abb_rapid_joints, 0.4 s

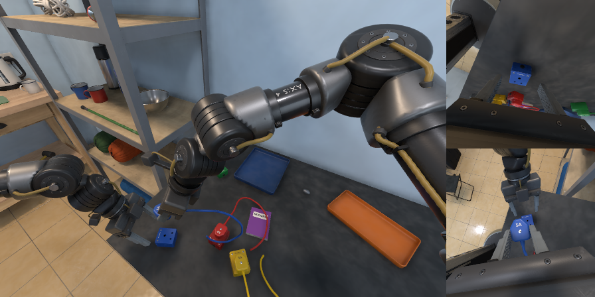R joints 112 -4 -101 111 -44 1 -59, 375 157 1028, 1 49 -87, 100 -2 0, 37. L joints 82 62 -100 124 -51 3 58, 398 245 872, -1 -51 -86, 100 -3 0, 76. Torso joints 724. Base. Camera 135 4 1430, 77 3 -64, 4 -100 0
T_ROB_R: MoveAbsJ [112.2,-4.3,-101.4,111.3,-44.1,1.2,-58.5], vmax, fine, tool0;
T_ROB_R: g_MoveTo 36.8;
T_ROB_L: MoveAbsJ [81.7,61.8,-100.2,124.4,-51.3,3.0,57.6], vmax, fine, tool0;
T_ROB_L: g_MoveTo 76.0;
Set_torso [724.0];
Set_base [0.0,0.0,0.0];

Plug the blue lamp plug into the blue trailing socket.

T_ROB_R: MoveAbsJ [112.0,-4.3,-101.5,111.3,-44.0,1.0,-58.6], vmax, fine, tool0;
T_ROB_R: g_MoveTo 27.4;
T_ROB_L: MoveAbsJ [81.2,61.4,-100.3,124.1,-51.0,2.5,57.5], vmax, fine, tool0;
